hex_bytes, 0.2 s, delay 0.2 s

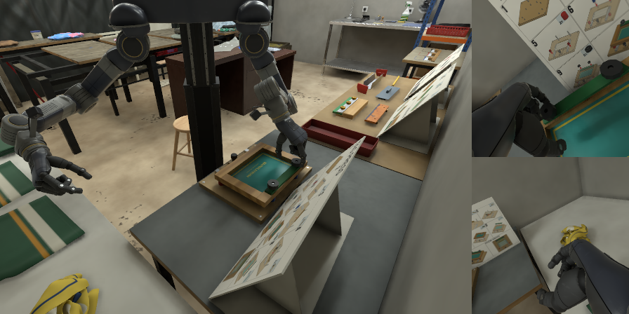R -412 420 486, 82 57 7, 8 0 -100, 25, tips 15 19 124, 15 74 125, 7 44 74, -10 40 66, -22 39 60. L 174 476 660, 0 100 0, -77 1 64, 44, tips 15 -8 124, 14 -90 125, 6 -43 75, -10 -40 66, -21 -39 59. Base. Camera 561, -1 58 82, 100 1 0

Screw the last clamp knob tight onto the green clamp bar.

7FC8007FD800800800BE68008008008008008008008008008008008008008008007FA8917FF800800800AFF800800800805834804800800800800800800800800800800800800
